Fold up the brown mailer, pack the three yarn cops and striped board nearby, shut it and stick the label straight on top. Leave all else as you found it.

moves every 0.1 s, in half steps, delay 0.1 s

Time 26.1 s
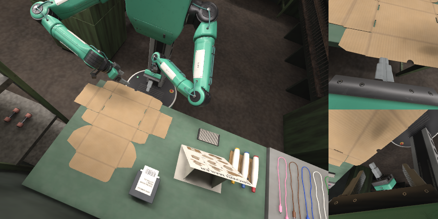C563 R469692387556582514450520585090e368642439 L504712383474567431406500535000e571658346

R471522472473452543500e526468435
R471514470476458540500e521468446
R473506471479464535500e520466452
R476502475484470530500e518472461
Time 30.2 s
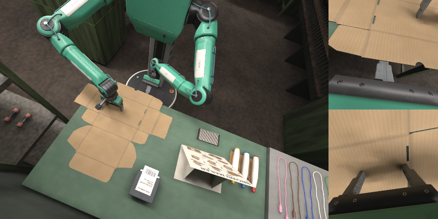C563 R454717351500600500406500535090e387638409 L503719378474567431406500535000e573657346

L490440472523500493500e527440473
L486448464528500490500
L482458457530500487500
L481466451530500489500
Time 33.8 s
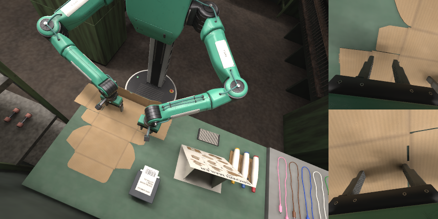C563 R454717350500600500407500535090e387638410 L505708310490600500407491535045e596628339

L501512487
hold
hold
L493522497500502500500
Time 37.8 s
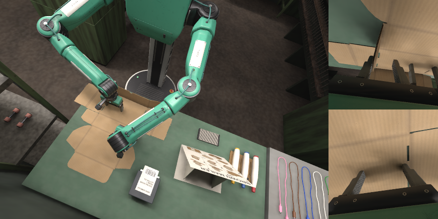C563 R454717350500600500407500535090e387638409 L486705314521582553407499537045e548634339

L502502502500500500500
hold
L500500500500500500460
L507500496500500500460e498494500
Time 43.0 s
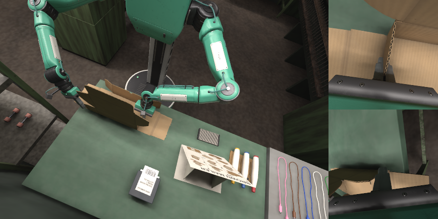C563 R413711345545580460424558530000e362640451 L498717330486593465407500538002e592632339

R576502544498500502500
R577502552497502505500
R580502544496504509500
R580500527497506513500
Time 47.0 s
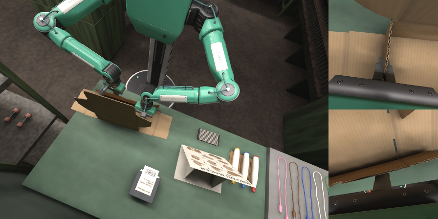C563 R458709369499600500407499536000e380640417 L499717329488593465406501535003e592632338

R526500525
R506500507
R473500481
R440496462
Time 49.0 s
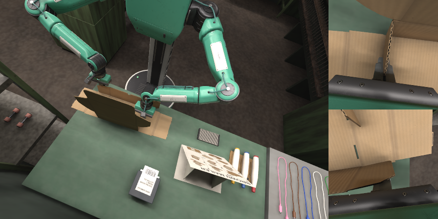C563 R433713379496599487404500528000e365636441 L498717329488593465406501535003e592632339

R486500458
R495500452
R505498448
R512498452
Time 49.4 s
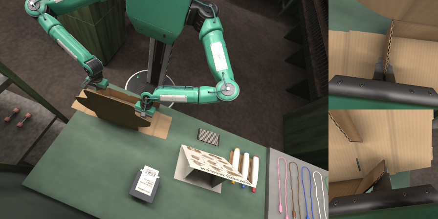C563 R430714372496599487404500528000e366636438 L498717329488593465406501535003e592632339

R509498469
hold
hold
hold
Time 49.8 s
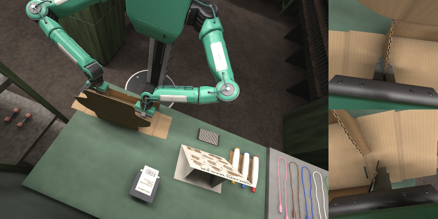C563 R432714365496599487404500528000e369637433 L498717329488593465406501535003e592632339

hold
hold
R500502500
R500502498
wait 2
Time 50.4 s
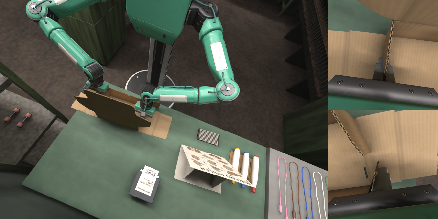C563 R432714365496599487404500528000e369637433 L498717329488593465406501535003e592632339

hold
R522486481512502497500
R545474463523502495500e539488428
R566476467521500495500
R577488485512500497500
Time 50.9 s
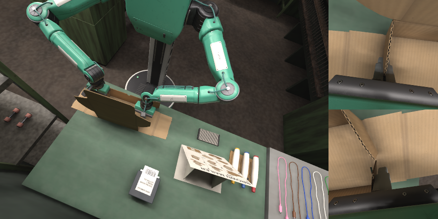C563 R435712362498600492404500529000e373636426 L498717329488593465406501535003e592632339

R579496505
R578498517
R562500529
R545500535500500498500
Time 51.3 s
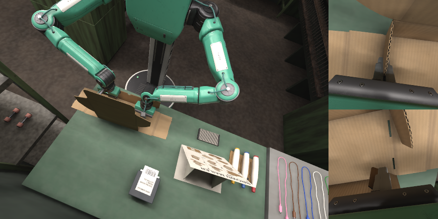C563 R452710361499600500404499529000e381637416 L498717329488593465406501535003e592632339

R524500525
R508500508
R479500480
R448496460
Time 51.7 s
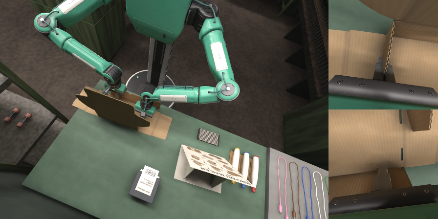C563 R459710366500600500404500529000e382639415 L498717329487593466407501536002e592632339

R419480467
R411466487
R440472497
hold
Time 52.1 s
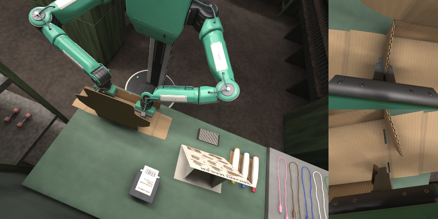C563 R444706360500600500404500529000e376634420 L498717329487593466407500536002e592632339

hold
R502502500500500502500
hold
R469494507496506493500 L501524506
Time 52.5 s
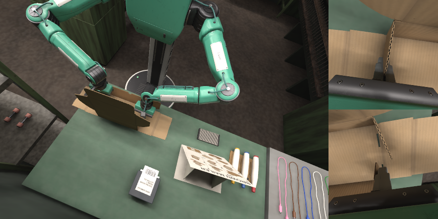C563 R442705360500600500404500529000e375633421 L498717329487593466407500536002e592632339

R427484514490514482500 L501520506
R398478521484520475500 L501518506
R395478524484522475500 L499514506
R396476521484522475500 L501510506
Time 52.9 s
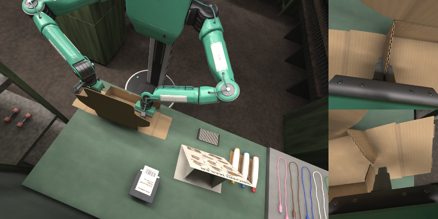C563 R432703361508600495407509535000e366632436 L498717329487593466407500536002e592632339

R398476521484522475500 L501508506506502501500
R398476521484522475500 L501504504508502506500
R400478520484522475500 L501498504509502514500
R416480517488522476500 L503494503510502518500
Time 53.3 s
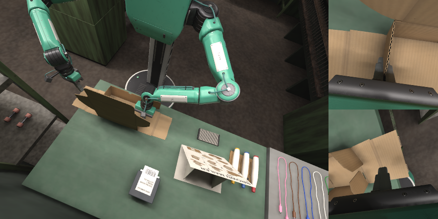C563 R407697366526594479419533548000e357629461 L498717330486593467407499537002e593632339

R443488513495524477500 L502490502507500521500e539498510
R477498505501526479500e499494521 L502488500505500521500e535496509
R500506500506526480500 L504488499507500521500
R519506494508526482500 L504490499506500517500
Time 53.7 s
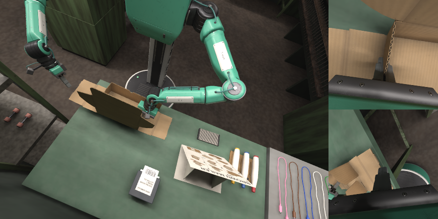C563 R393695368537587469436549559000e355627474 L498715330474593473408485537002e600631341

R535504490509526486500 L502494500503500512500
R544500486510524490500
R552498486512524491500
R550492487513524493500 L500504502498500498500
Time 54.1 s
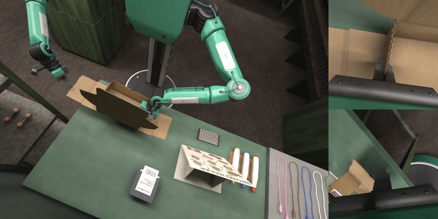C563 R399696366541585467454550573000e355628472 L499713330467591476410477536002e605631342

R549488489513526493500 L497506503496500493500
R551486491513528493500 L491508506493504487500
R547484491513530493500 L491510506493504485500
R544480494513530495500 L493510506493504485500
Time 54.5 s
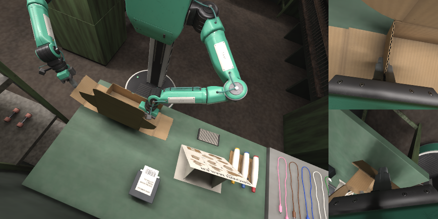C563 R407694364540586468470545584000e356628467 L499715329475593473408485535002e600631341

R540476495515532495500 L497514503492502483500
R536472494515534495500 L502520500490502484500
R534472494513532495500e503486469 L502526500
R522482497510522498500e501490479 L504528499499500494500
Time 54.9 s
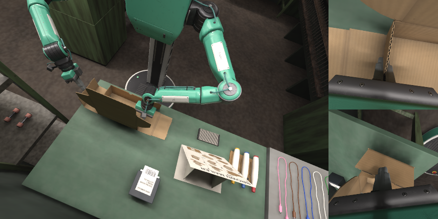C563 R417689363535588469495535594000e357628462 L498716330485594469407497537002e593632339

L502526502
hold
hold
hold
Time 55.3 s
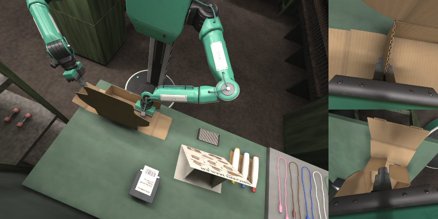C563 R420687363533589469505531595000e357626459 L498717330487593466407500537002e592632339

hold
R505512493489480507500
R510526488478458513500
R511532487473450516500
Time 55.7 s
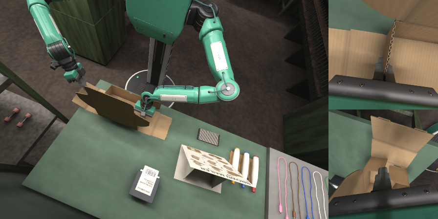C563 R420689362534589468495536593000e357627459 L498717330487593466407500537002e592632339

R511532487471450519500
R511530487473450518500
R511530485473450518500
R513536483473450516500
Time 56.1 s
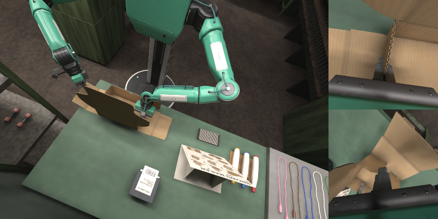C563 R422695359535586463457550575000e358631458 L498717330487593466407500537002e592632339

R516542480473450516500
R521552473473452516500e514524470
R527558465475456518500e517526459
R544550470480468519500
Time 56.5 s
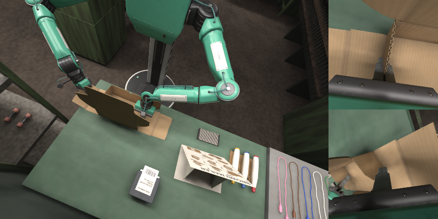C563 R426705354539582459429555544000e360635455 L498717330487593466407500537002e592632339

R563532478486484520500
R575512477488498521500
R576502466491506523500
R562498449492508520500
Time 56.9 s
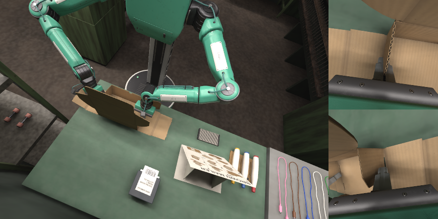C563 R439712349531583454417548530000e365641444 L498717330487593466407500537002e592632339

R545498437494506520500
R526498443497504515500
R511498459500502508500
R498498492
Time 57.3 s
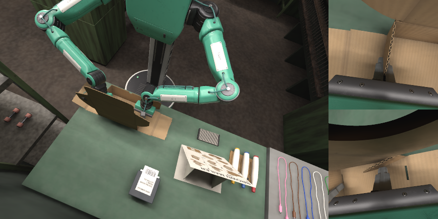C563 R448711337519585451413538532000e374646430 L498717330487593466407500537002e592632339

R489496525500500498500
R471494554499500494500
R450488571500500492500
R431480569505508487500
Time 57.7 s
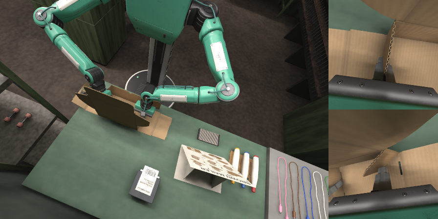C563 R444710344520584450414540532000e371645434 L498717330487593466407500537002e592632339

R421472557512516479500
R418464545517522467500e459452581
R419460541522528460500
R424468537525530455500
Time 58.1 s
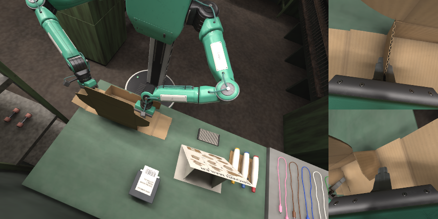C563 R427703356530584455428551547000e361637452 L498717330487593466407500537002e592632339

R427478539527532455500
R430486536525532455500
R434492535525530455500
R436498533523530456500
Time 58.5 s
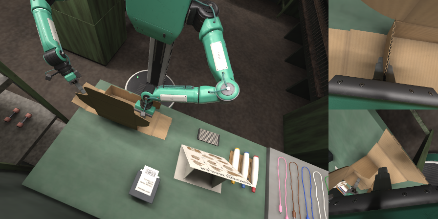C563 R411699364547579461460558570000e357632467 L498717330487593466407500537002e592632339

R440506532521528458500
R453530527518522461500
R462552523514518462500
R469570519510514463500
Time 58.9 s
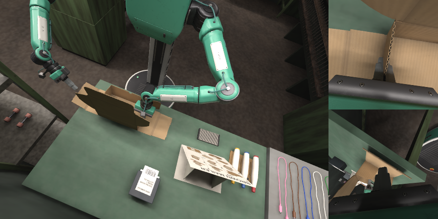C563 R399703370562568462492554584000e356633477 L498717330487593466407500537002e592632339

R473570516509512465500
R486546509506508480500
R497516503
R502500500500500500500
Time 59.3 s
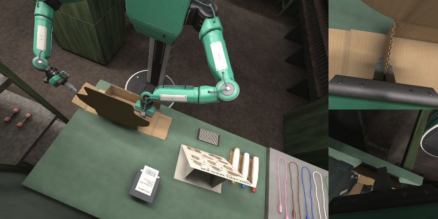C563 R394714373572557460508550586000e359642477 L498717330487593466407500537002e592632339

hold
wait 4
R502498498
hold
hold
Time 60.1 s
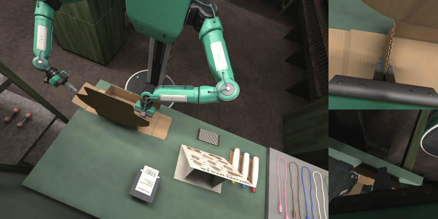C563 R394714373572557460508550586000e359642477 L498717330487593466407500537002e592632339

hold
R520510487500498498500e502506483
R537520475498496498500
R545518471
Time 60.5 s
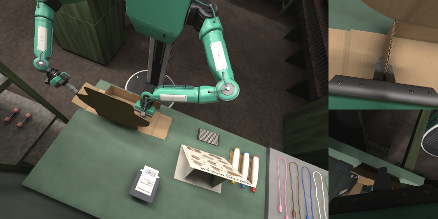C563 R396716371573556461508550586000e359642475 L498717330487593466407500537002e592632339

R546506475500498500500
R547496479
R544490484
R534476488506504507500
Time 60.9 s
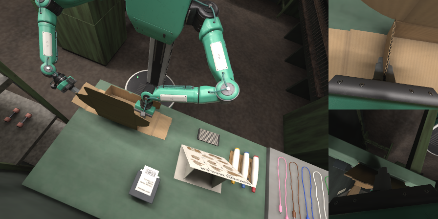C563 R406717366573556461507551586000e360645470 L498717330487593466407500537002e592632339

R523464491511508514500
R514452491515512521500
R513450493516514525500
R517450492514514528500
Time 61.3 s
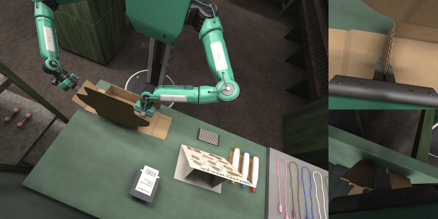C563 R410709364564567462507544590000e358639469 L498717330487593466407500537002e592632339

R521452491517512529500e490442472
R524454490514512528500
R528454490512512526500
R536454488511510522500
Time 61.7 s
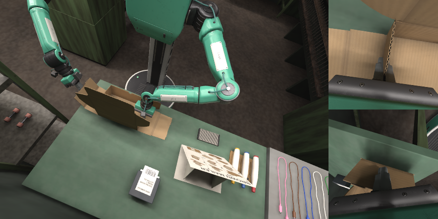C563 R415699363545582465507536593000e356627464 L498717330486593466407499537002e592632339

R540458487508506517500
R541464489507504511500
R537472492504504507500
R523484495
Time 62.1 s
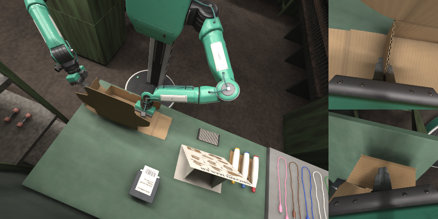C563 R422692361535588468507532595000e357622456 L498717330486593466407499537002e592632339

hold
R502500502
hold
hold
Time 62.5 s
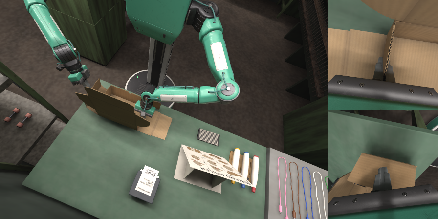C563 R425690361533589468508531595000e357621454 L498717330486593466407500537002e592632339

hold
R513504520501500506540 L502524502
R524508542501502512540
R528508551499504513540
R530506551499504513540e499494504
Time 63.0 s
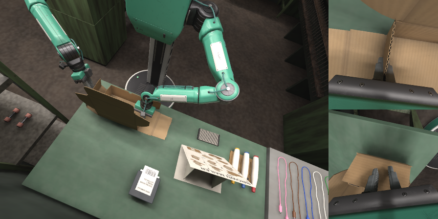C563 R427690365529590468507531595034e357621455 L498717330487593466407500537002e592632339

R534504542502504516540e503496485
R541500528502504518536
R551496509501506522500
R559494497501508524500
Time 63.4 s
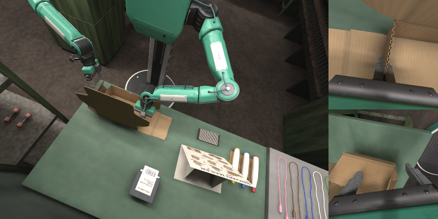C563 R433691374519592467507532594103e358621453 L498717330487593466407500537002e592632339

R563496488501508524500
R562502486501508522500
R560514484500508520500
R553526482502506516500e556516412
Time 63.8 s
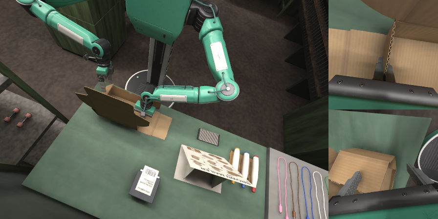C563 R446691373499594467507533594110e366624432 L498717330487593466407500537002e592632339

R539528473504502509500
R523524464507500505500
R507518457512500499500
R498518455516498496500
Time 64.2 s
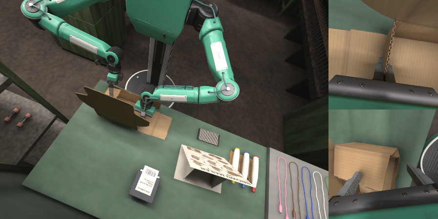C563 R455696368490595469507531595109e376626418 L498717330487593466407500537002e592632339

R490518463523498493500
R486522474530498489500
R487528487532500489500
R487538495528500490500
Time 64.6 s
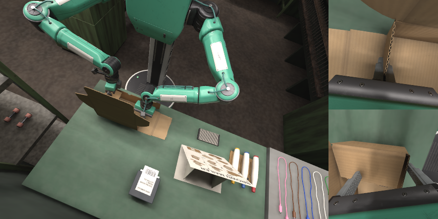C563 R454699360494599485507515599109e379627414 L498717330487593466407500537002e592632339

R482546502519500494500
R480548504509500496500
R486534503
R492514502
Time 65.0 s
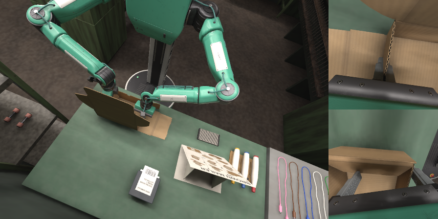C563 R451708360500600500507500600110e380631414 L498717330487593466407500537002e591632339

hold
hold
R486504511498478502500
R476508520497456505500
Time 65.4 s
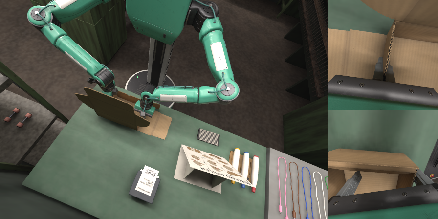C563 R450709360500600500506500600110e380632415 L498717330487593466407500537002e591632339

R471508517495446507500
R471506509496446509500
R473504500495448513500
R474504494495450515500
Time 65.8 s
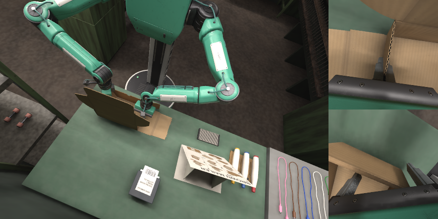C563 R445711363497600496472503596110e376629418 L498717330487593466407500537002e592632339

R475502487497450515500e500474492
R474500485498450517500e500474492
R476498483498450519500
R480498482499452521500
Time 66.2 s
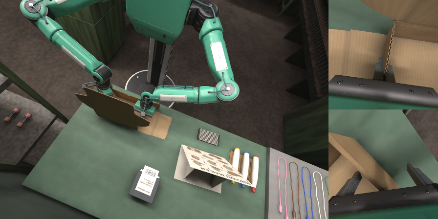C563 R439711360487599489434500575110e376625417 L498717330487593466407500537002e592632339

R483496479499452523500
R485494477501452524500
R485492477502454526500
R487492478501458524500
